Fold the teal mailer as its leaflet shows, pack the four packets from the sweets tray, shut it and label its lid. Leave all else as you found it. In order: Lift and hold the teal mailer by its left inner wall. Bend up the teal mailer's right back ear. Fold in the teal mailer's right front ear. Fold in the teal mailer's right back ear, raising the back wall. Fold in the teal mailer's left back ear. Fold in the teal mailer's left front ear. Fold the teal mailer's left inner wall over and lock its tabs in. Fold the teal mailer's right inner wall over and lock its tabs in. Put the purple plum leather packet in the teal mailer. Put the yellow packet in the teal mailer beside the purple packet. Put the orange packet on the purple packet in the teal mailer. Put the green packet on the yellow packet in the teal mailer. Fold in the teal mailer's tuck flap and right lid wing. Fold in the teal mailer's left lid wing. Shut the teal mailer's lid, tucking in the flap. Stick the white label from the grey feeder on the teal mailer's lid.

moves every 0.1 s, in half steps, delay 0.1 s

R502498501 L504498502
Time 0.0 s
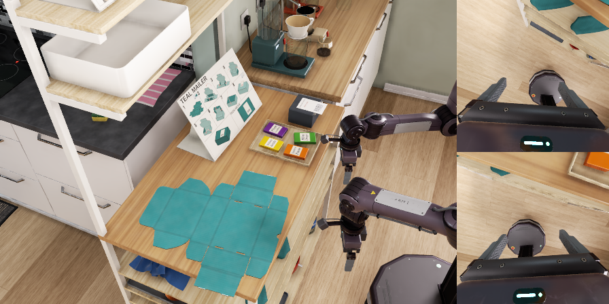C545 R590825549500600500508500600110e680778563 L574818457500600500508500600110e621720408

B502501499
B506503498
R501500503 B512506496
L497500501 B519510494
B525513492
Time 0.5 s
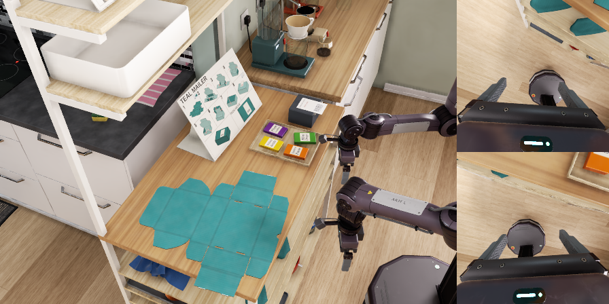C545 R587824549500600500509500600110e677778562 L570818457500600500509500600110e618721408

B530516491
B535518489
B539520488
B542522486
B545523485
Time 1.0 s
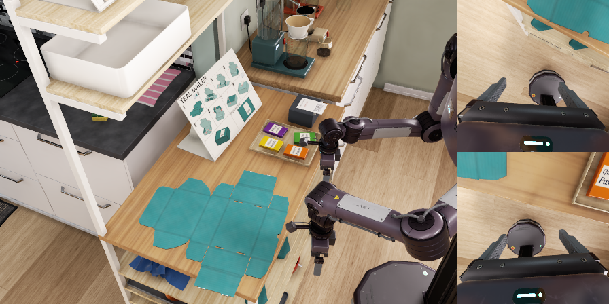C545 R569825545500600500513500599110e661778556 L548818454500600500513500599110e596721404

B548524485
R502500501 B550525485
B550526484
B550525484
B549525484
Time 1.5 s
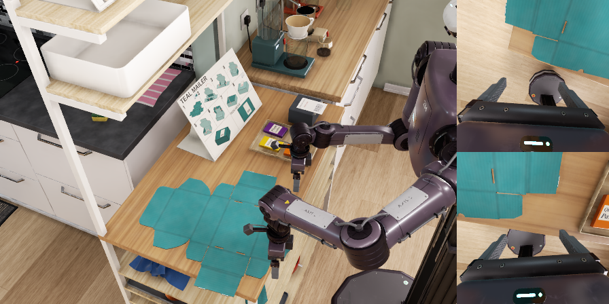C545 R543825542500600500519500598110e636778547 L517819452500600500519500598110e562721399

B547524485
B545523485
B542521487
B538520488
B533518489
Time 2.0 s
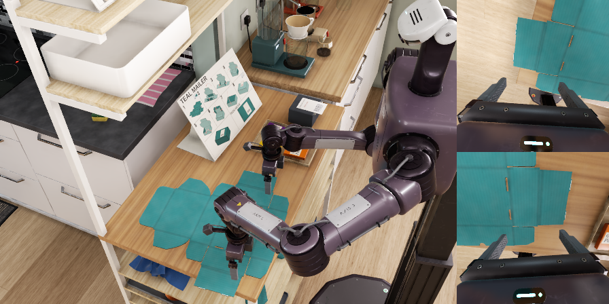C545 R519825540500600500524500597110e612778540 L488818452500600500524500597110e530720396

B529515490
B524512492
B517509495
B511506497
B506503498
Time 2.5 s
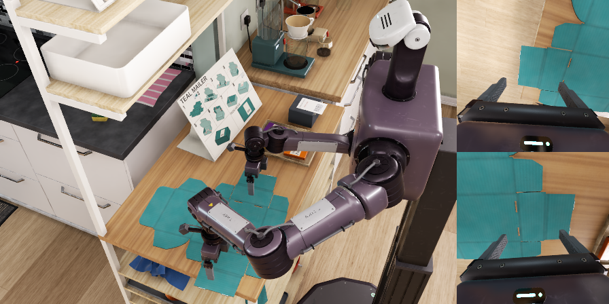C545 R506825540500600500527500596110e598778537 L472819453501600500527500596110e511720395

hold
hold
hold
hold
hold
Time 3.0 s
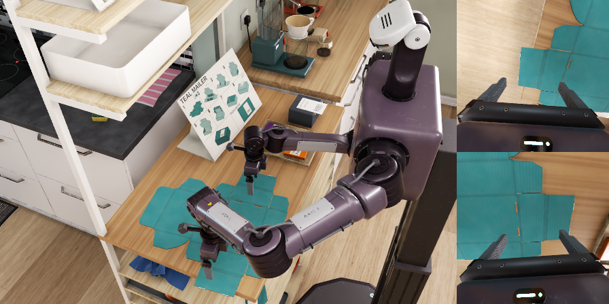C545 R506825540500600500528500596110e597778536 L472818453500600500528500596110e509720396

hold
R496494500501500503500
R482486501505498509500
R464474502509498515500
R446462498512496523500
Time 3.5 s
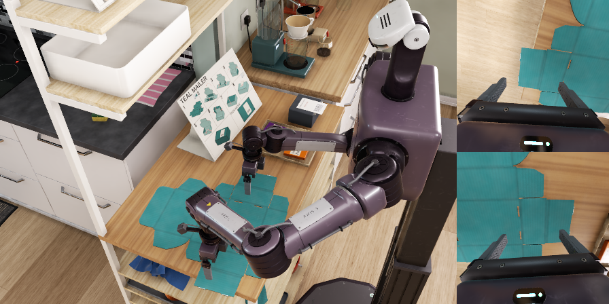C545 R503823540496600503527498596110e596778538 L472818453500600500528500596110e509720396

R430452491513494530500
R419440485513494534500
R413430475514492539500
R416426463512488542500e452478555
R424426454509484545500e451472564
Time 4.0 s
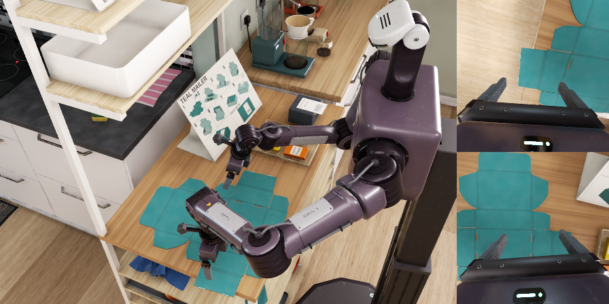C545 R481807535465593514522493597110e587776548 L471818453500600500528500596110e509720396

R437432444503480543500e451464568
R455444437499478537500e452456571
R475462437496476529500e454448571
R498486445494474519500e457442573
R516506459492474509500e462434573
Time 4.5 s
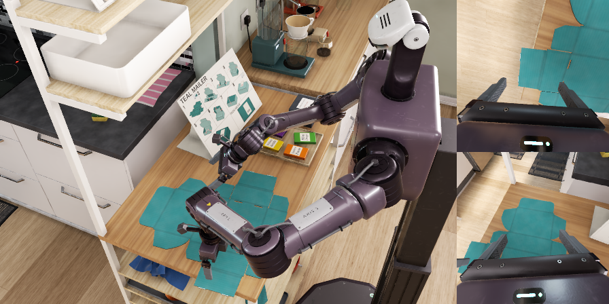C545 R467793519434575506505496600110e575765568 L471818453500600500528500596110e509720396

R527522477490476498500e464426567
R534530497491478490500e467420562
R540534518492484483500e472418555
R545536537493490477500e478420550
R551536557492498473500e486418546
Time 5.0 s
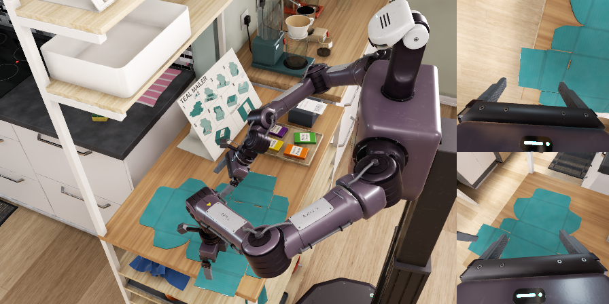C545 R475800517440579488486504599110e566745586 L471818453500600500527500596110e509720396

R559536576495506467500e493422541
R564530589497512466500e498426534
R565524596498518464500e502430529
R567518597497522466500e509436526
R566510594498526469500e509442519
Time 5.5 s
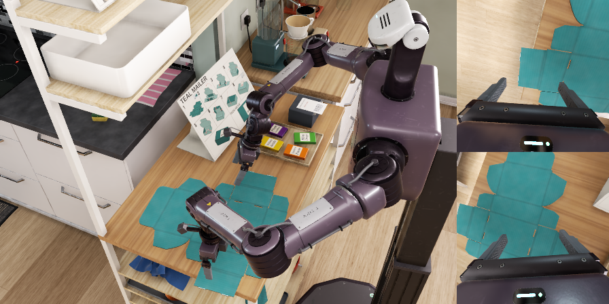C545 R491809540465593489499511599110e566724598 L472818453500600500527500596110e509720396

R564504584500526470500e509452515
R558500573500526474500e511458514
R552498562501524478500e512466512
R544496550500522480500e509472508
R536494537500516485500e507482505
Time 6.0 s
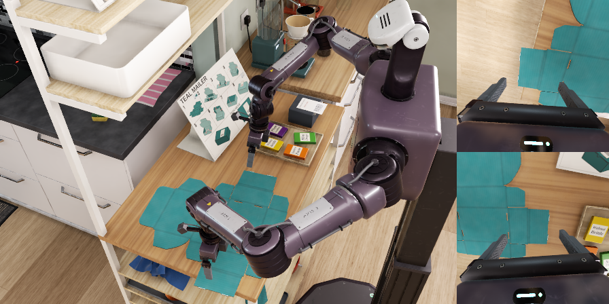C545 R507810561487599494526509596110e571710604 L472818453500600500528500596110e509721396

R526496525500512491500e500490500
R515498511500506496500
R506496502501502498500
hold
hold
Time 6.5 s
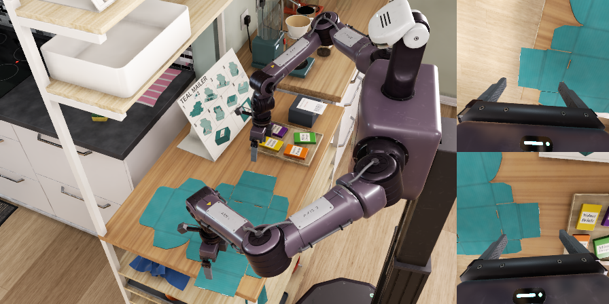C545 R511809566493600495534507594110e573707605 L472818453500600500527500596110e509720396

hold
hold
R502500501
R504498500
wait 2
L501496498500500500480
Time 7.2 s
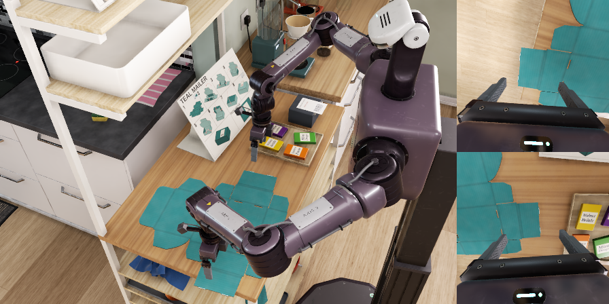C545 R511809566493600495534507594110e573707605 L472818453500600500528500596110e509720396

L498486490504502502500
L495476482506504502460
L494472478507506503500
L494472480507506503460
L494472480508506501467
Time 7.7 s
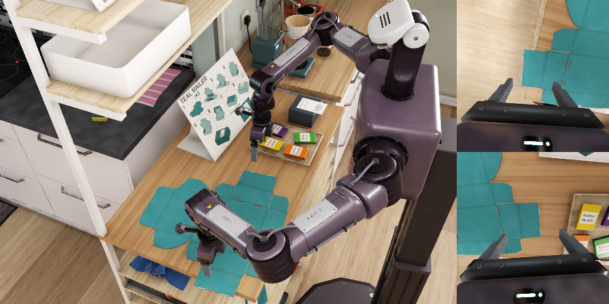C545 R511809566493600495534507594110e573707605 L470813449499600504531496595076e511718391

L493474482508506501500
L496484489
hold
hold
L503498499
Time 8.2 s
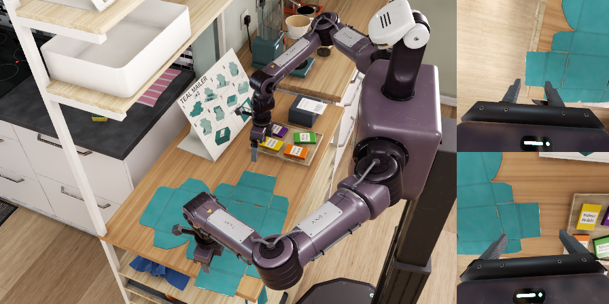C545 R511809565493600495534507594110e573707605 L468809446498600509534492594050e514716386

hold
R503502499e494504498 L503502499e496506505
R503516499e494516498 L503516499e496518505
R503532499e494534498 L503532499e498534506
R503544499e493542497 L502544501e497542507
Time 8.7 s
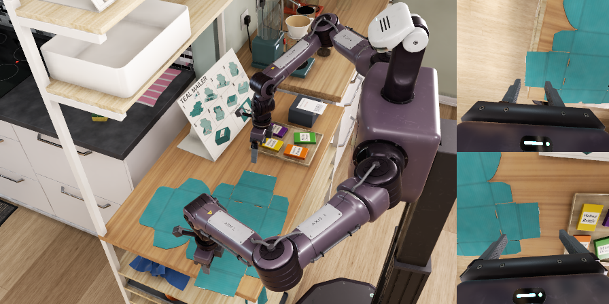C545 R512812565493600495534507594110e573709605 L469812446498600509534493594050e513717386

R503550499e493546497 L502550501e497544507
R502540501e494542498 L503540499e498540506
R502532501e496534498 L503532499e498536504
R504530500e494534498 L503530499e497534503
R503526499e496536498 L503526499e497536503
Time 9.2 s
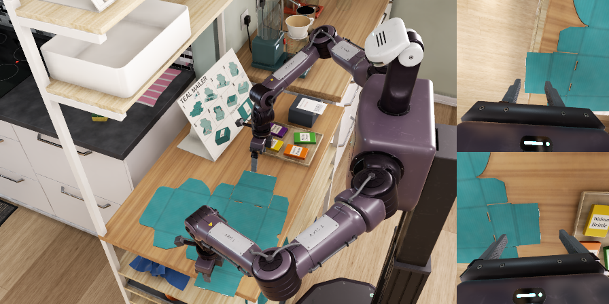C545 R512824566493600495534507594110e573720605 L468824446498600509534493594050e514728386

R503514499e498526499 L502514501e497524503
Le498512504
hold
hold
R503502499
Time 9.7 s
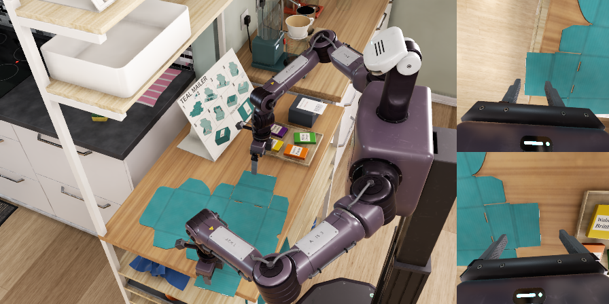C545 R512826565493600495534507594110e573724605 L468827446498600509534493594050e514734386

R500500500500500500483
R502508501 L505514498
R503520499500500500465 L508534497
R503528497 L509544495
R503528497500500500460 L509544495499498502500
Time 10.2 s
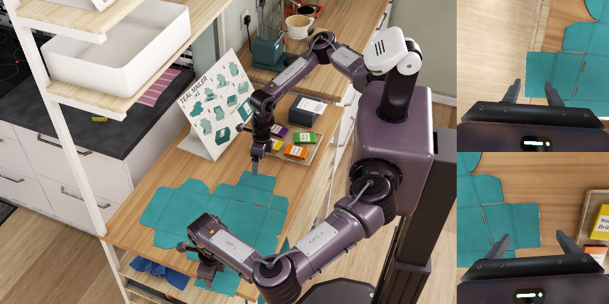C545 R512830565493600495534507594090e572726604 L469832446498600509534493594050e514735386

R503528497 L507540494
R503528499499500502481 L506536496
R504534500 L505530498502500501500
R503542497 L504524500
R503542497502498501500 L503520499e493504510
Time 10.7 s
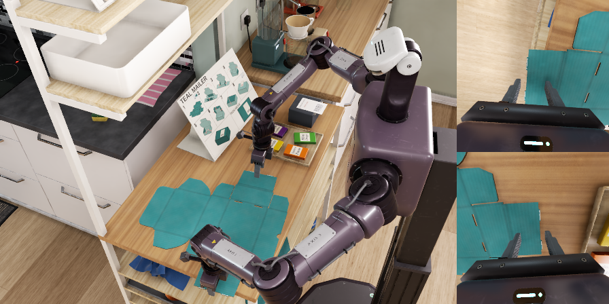C545 R512839565493600494534508594050e571730603 L470842445497600509533493594050e514739387

R503534499 L501516498
R502520501e488506493 L502508501
L504504500
R502508501
hold
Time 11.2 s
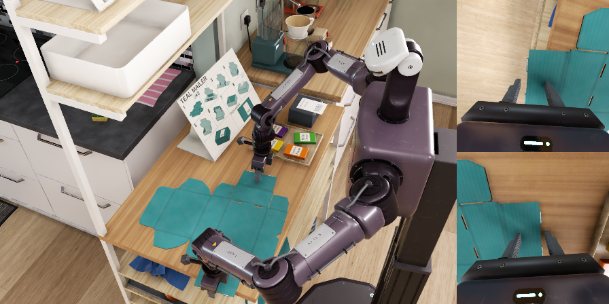C545 R512844565492600496533506594050e568733602 L470845445497600509533492594050e514740388

hold
R501506498 L506500502501500498500
R501502494 L506498507503500497500
R499502487 L508496512
R498502480 L508496517502500501500
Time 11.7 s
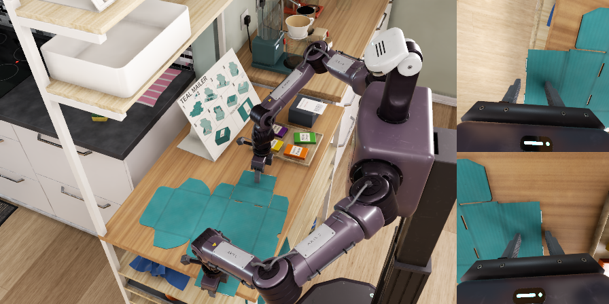C545 R512844564493600497533505594051e568733601 L471845446498599511533490594050e514740388

R496502479 L507498514
hold
hold
hold
R498496488 L501494498497500501500
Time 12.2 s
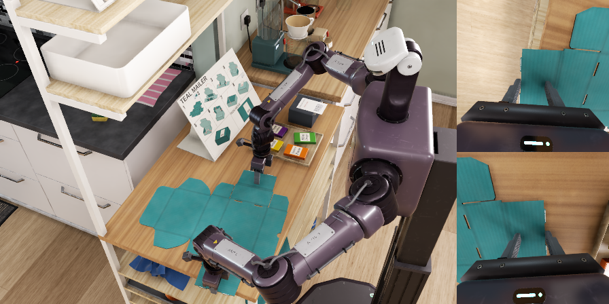C545 R512844563493600497533505594051e567733601 L472844448498599511533490594050e514741388

R498488488 L501486498495500502500
R501492498 L502492496
R505504509 L500504491505500498500
R508508512 L498508488
L501504494
